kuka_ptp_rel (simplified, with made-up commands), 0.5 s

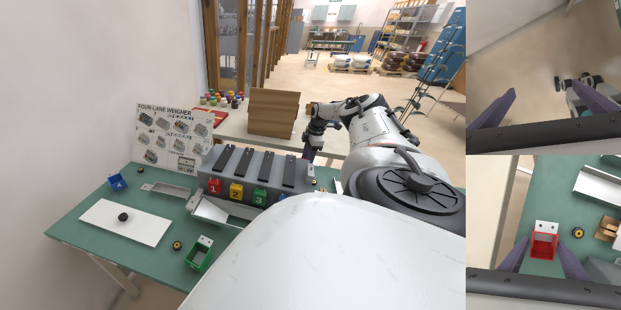R joints 84 85 -129 33 130 -67 92, 214 -801 833, 0 0 -100, -46 89 0, 64. L joints 143 77 -120 125 112 -102 48, 321 335 1090, 0 0 -100, 0 -100 0, 128. Torso joints 389. Base. Head -55 37. Camera 120 -71 1372, 46 -65 -60, -82 -58 0

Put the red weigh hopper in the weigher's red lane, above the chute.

R: PTP_REL {A1 -11.59, A2 -1.50, A3 9.25, A4 -2.19, A5 2.34, A6 0.65, A7 -1.64}
L: PTP_REL {A1 0.03, A2 -0.04, A3 0.03, A4 -0.05, A5 0.06, A6 -0.04, A7 0.00}
